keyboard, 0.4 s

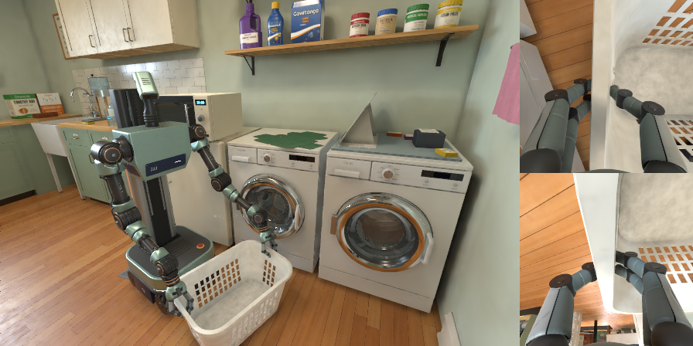R -365 944 776, 24 94 -25, 72 -1 69, 7, tips 0 -8 144, 12 13 146, -12 18 146. L 36 944 1155, 22 94 -26, -73 -1 -68, 4, tips 0 12 145, 12 -15 146, -12 -5 145. Base. Camera 1195, -1 35 94, 100 3 0

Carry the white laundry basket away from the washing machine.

R> a6 r35 s12 x7 middle 0 -1 -2 L> a6 r34 s12 x4
